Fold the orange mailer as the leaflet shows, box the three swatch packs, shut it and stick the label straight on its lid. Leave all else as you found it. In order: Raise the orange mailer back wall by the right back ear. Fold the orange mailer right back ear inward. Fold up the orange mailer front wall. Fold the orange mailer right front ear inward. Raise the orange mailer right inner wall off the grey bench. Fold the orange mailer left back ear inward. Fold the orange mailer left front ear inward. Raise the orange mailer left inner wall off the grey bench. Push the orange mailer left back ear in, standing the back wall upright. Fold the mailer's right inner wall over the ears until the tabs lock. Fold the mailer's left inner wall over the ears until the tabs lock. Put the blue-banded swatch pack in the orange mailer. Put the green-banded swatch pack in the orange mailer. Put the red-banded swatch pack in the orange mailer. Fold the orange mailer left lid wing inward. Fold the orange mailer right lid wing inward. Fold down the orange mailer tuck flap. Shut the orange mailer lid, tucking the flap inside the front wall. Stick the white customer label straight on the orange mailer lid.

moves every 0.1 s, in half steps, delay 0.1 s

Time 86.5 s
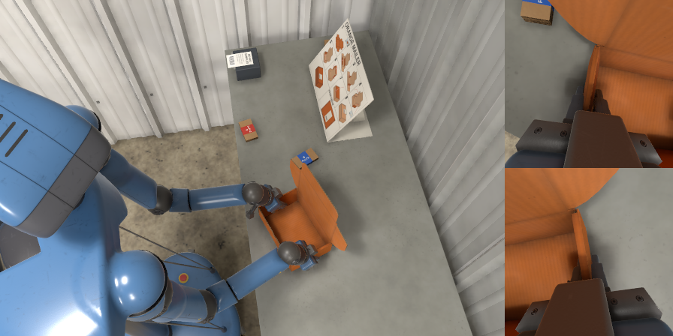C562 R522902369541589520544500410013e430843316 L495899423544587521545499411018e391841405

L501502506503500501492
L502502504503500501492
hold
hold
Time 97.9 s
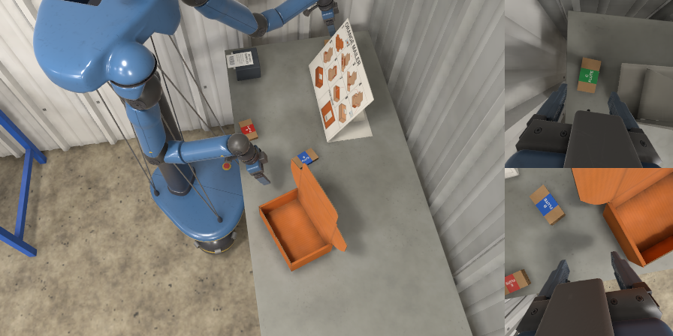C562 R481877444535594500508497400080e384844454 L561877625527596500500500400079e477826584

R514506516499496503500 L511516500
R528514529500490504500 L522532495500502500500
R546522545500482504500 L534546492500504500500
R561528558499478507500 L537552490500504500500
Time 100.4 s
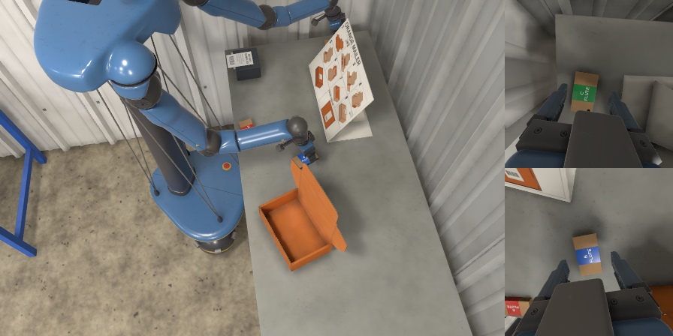C562 R521892472518598510550500414080e431838457 L570891623528596499497500400079e485819586

R494546501 L485546506500496500500
R496538500 L491540504
R497528499 L498528501
R498514501
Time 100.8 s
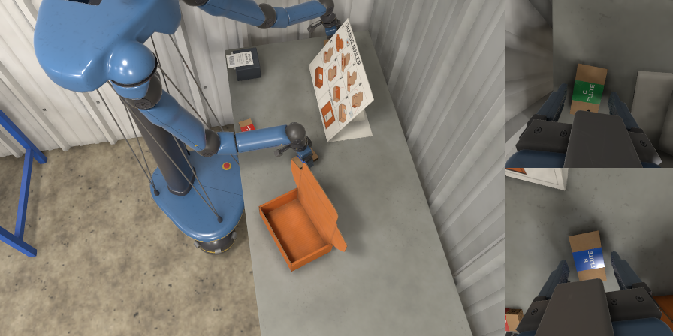C562 R520902472518598510550500413080e430838457 L567902625527596500500500400079e486817588

L499504498
hold
R499498498500500500471 L500498500500500500472
L500498500
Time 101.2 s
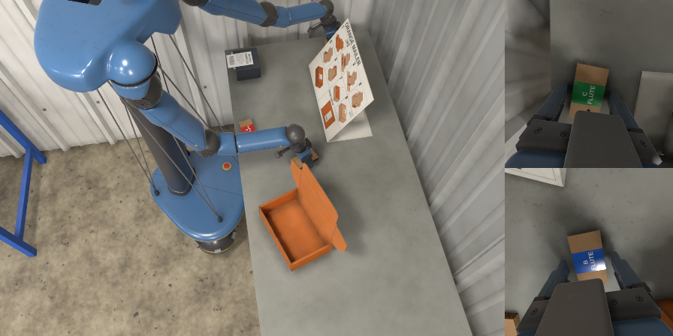C562 R520904472518598510550500413080e430838457 L567904625527596500500500400079e487816588

R500500500
hold
hold
hold
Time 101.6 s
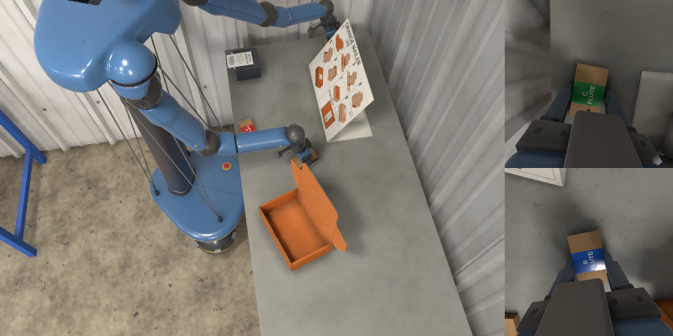C562 R520904472518598510550500413056e430838457 L567904625527596500500500400063e487816588

hold
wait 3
L499498498
hold
hold
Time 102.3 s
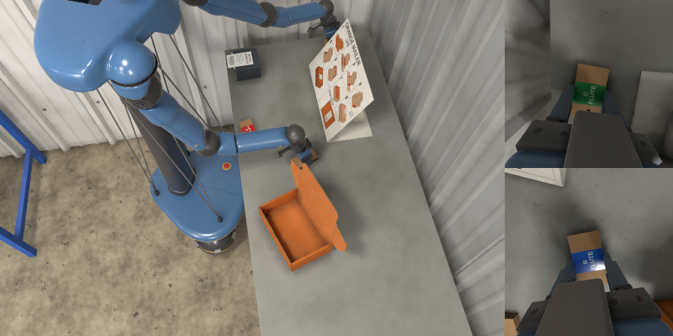C562 R520904472518598510550500413054e430838457 L567903624527596500500500400053e487817588

hold
R500480500 L500480500
R497458499 L498460501
R488442492500506500500 L483448496498500496500
R476432484500512500500 L469440494499502492500
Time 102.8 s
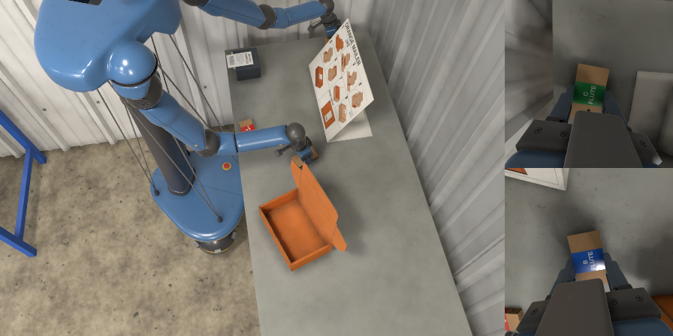C562 R520899472518598510550500413054e430838457 L567899624527596500500500400053e484819587

R456434474500522500500 L444450487497504488500
R433446462501532502500 L420468483495506485500
R422452456501538502500 L406480480496508480500
R421452454500538500500 L403482479495506478500
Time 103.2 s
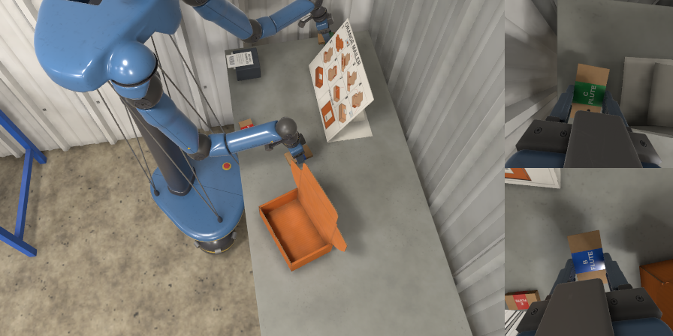C562 R513887468519598508538500408054e420841455 L558890622534594498498498400053e467832580

R421456450500540500500 L406482471494506481500
R423460444500540500500 L411482463495508485500
R430470435501542502500 L422484447497510488500
R438482424501544502500 L433484431499508494500
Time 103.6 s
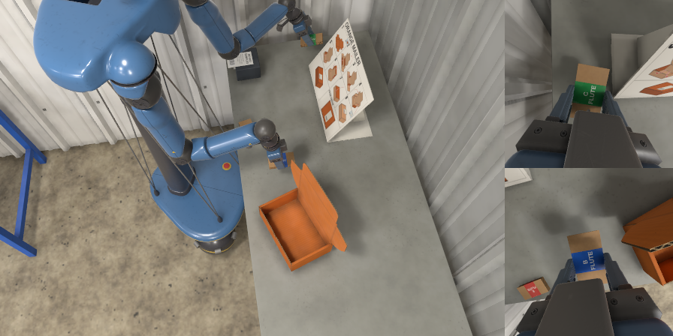C562 R493876455521598502506500400054e405844453 L535885616548587492491496400053e446842569

R450494417498540501500 L448484418502508499500
R463506416498536501500 L462486410502508505500
R474510431501528502500 L471488405504508509500
R484508453501520502500 L475488404504508509500
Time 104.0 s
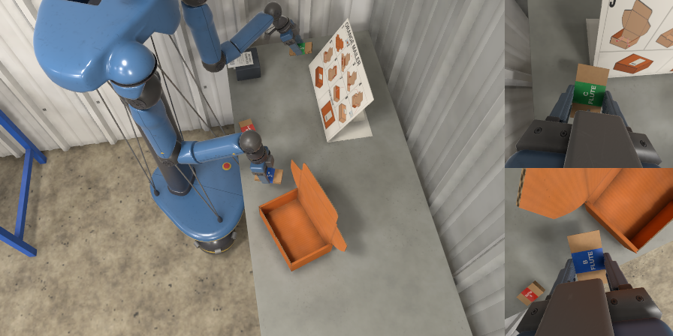C562 R483873440521598496479500402054e396845453 L524881601550586490486497401053e432845557

R491504475498510501500 L477488408504506509500
R497502493 L479488413503506507500
L483492431501506506500
L489494455500504504500
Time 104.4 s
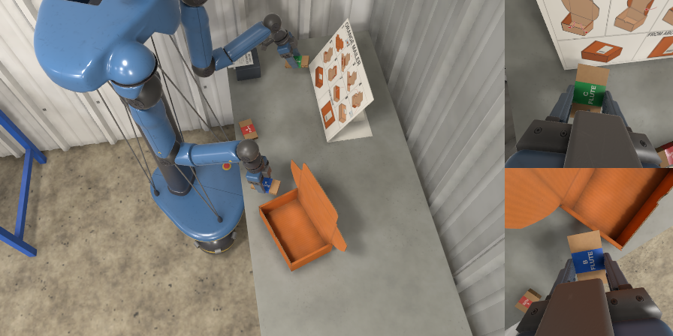C562 R480875431519598494467500406054e395845453 L518878578542590491480500402053e422844552

L495496478
L499498492
hold
hold
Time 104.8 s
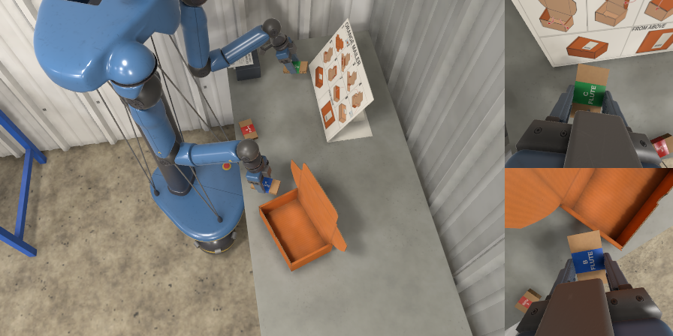C562 R480875432519598493467500406054e395845453 L516877572540591491479500402053e419844552

hold
B500498501
B499495503
B499490506
B498486510
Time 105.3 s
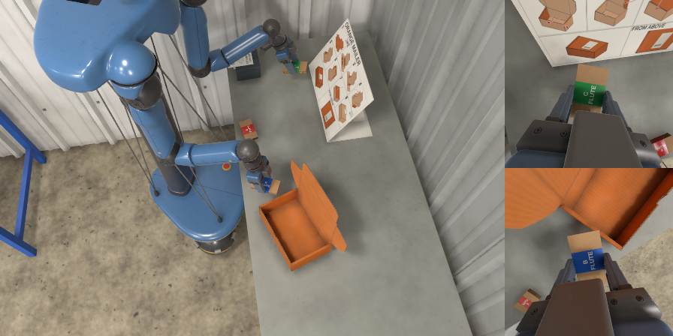C562 R480875431519598493467500405054e395845452 L516878571540591491479499402053e419844552

R498500496 B497481513
B497477516
B497473518
B496469521
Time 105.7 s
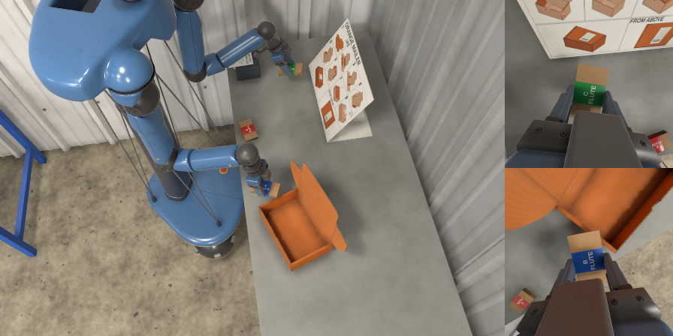C562 R479875428520598494470500404054e394845445 L511878569541591492482499402053e414844545

B496466523
B496462526
B495459528
L499500498 B494455531
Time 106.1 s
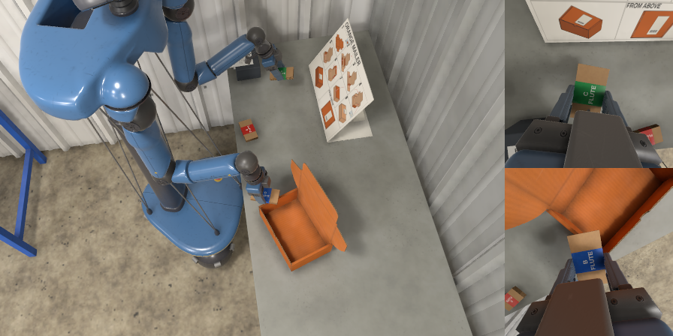C562 R479875421520598495477500403054e392845432 L501877564541591495489499401053e405844533

B494453532
B495450534
B495448535
B494446537
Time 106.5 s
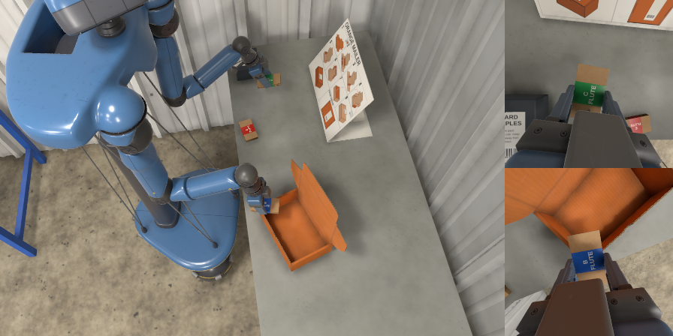C562 R479875409520598498488500401054e392845413 L485877554542591499500499400053e395844514

B494445538
B494444539
B494442539
B494441540
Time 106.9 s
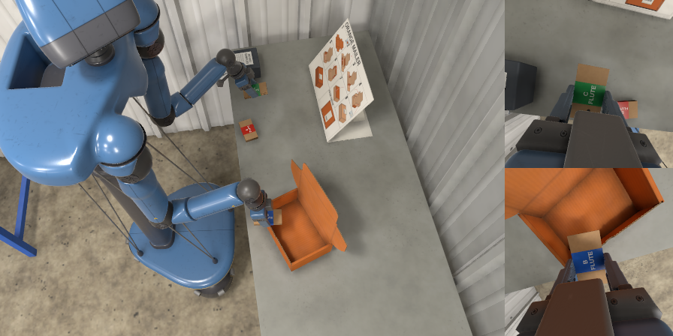C562 R480875399521598500498500400054e394845390 L472878543541591503510499400053e385844492

B494441540
B494442540
B494442540
B494443539
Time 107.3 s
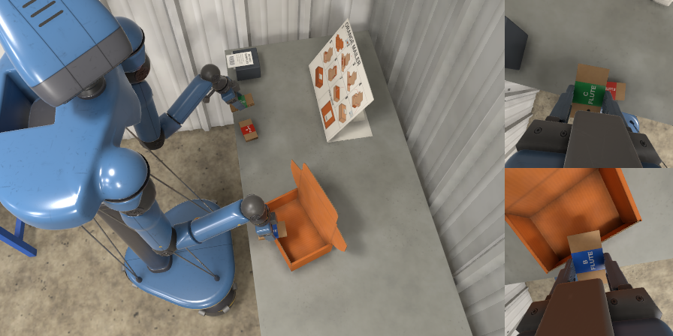C562 R484875384520598503512500401054e399845367 L456877526541591509524499403053e377844467

B493444538
B494446537
B494447536
B495449535
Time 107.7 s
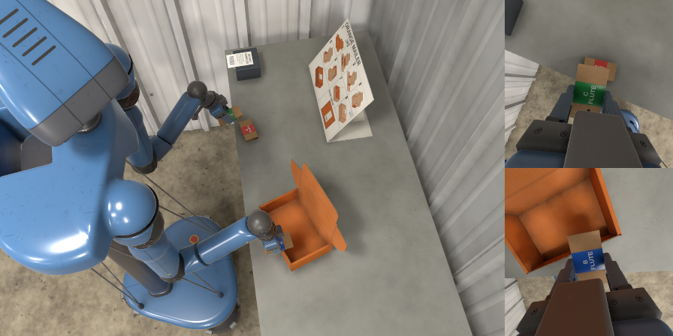C562 R489875373520598505523500403054e406845346 L444877510539591514535499406053e373844442

B495452533
B495455531
B495458529
B495461527
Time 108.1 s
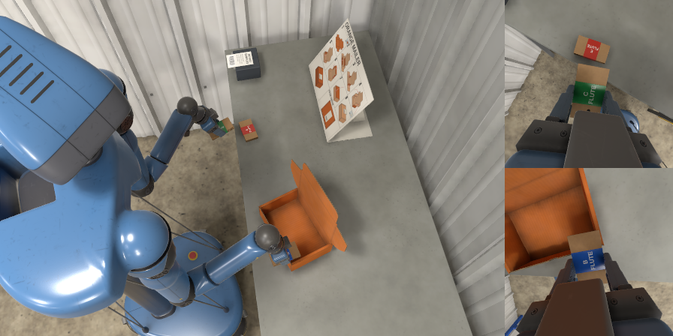C562 R494875363519598507533500406054e414845328 L435877495538591518544499410053e372844420

B495465524
B496468522
B497472519
B497476517
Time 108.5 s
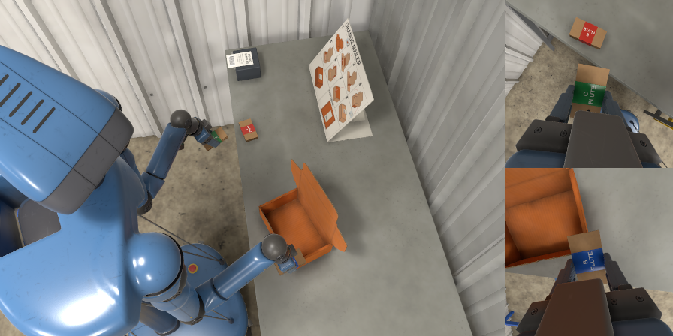C562 R498875356519598509540500409054e422845315 L430877484536591521551499414053e372844404

B497480514
B498484511
B498489507
B499494504
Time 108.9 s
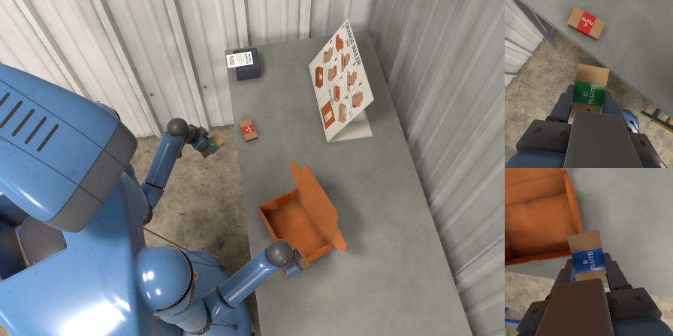C562 R501875353518598509544500410054e427845308 L427877477535591522555499416053e373844394

hold
hold
hold
hold
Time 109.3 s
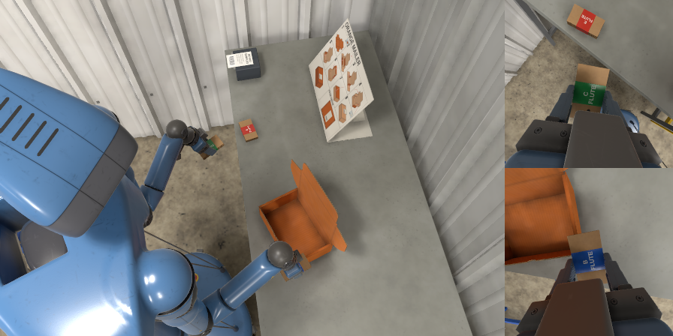C562 R502875352518598509545500411054e427845307 L426877476535591523556499417053e373844393

hold
R501500502 L503498497
R508502518 L515498485
R520504539 L531500471499502503500
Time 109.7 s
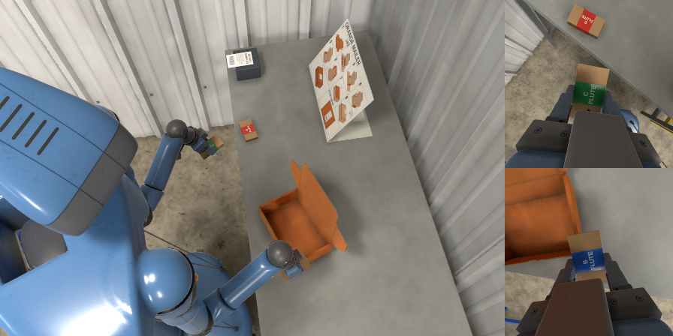C562 R502875353518598509545500411054e427845307 L427878476535591522556499417053e373844393

R530508563500502500500 L551502456
R538512582 L566502442499504503500
R542512586 L574500435497506503500
R539510579 L578500433497504503500
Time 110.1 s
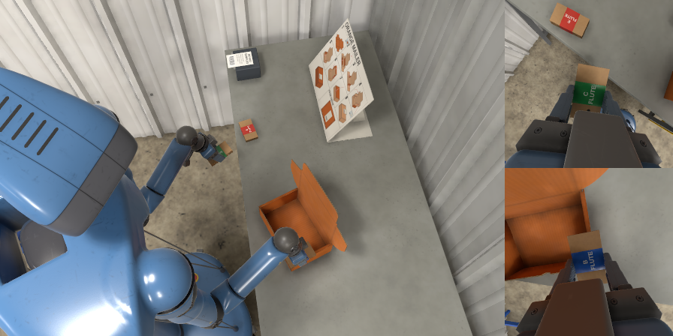C562 R508877366518598509544500410054e437844314 L437878467533592521554500416053e370844393

R528506560502502499500 L577500431497504503500
R517504538 L577500431497504503500
R508502518 L577500431497504503500
L576500429497506503500
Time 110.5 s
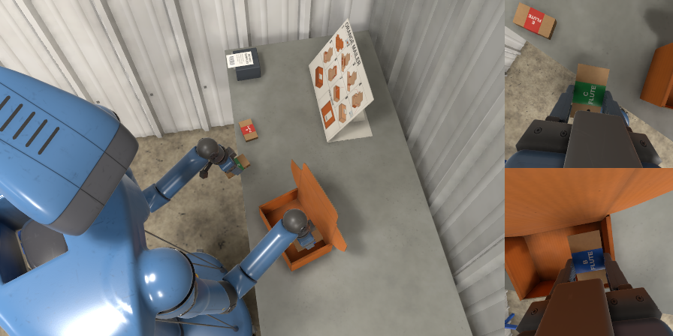C562 R514879379518598509543500410054e446842323 L454878452531593519552500414053e371844399

L577500431496506502500
L577500431496504502500
L577500431497504503500
L578500433497504503500
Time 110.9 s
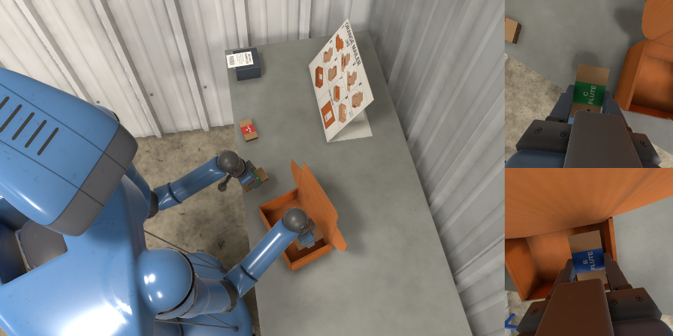C562 R515879380519598509543500410054e446842323 L471878436529594517549500413053e381845403

L578500433497504503500
L575500432497506503500
L570500436497506503500
L564498441497504503500
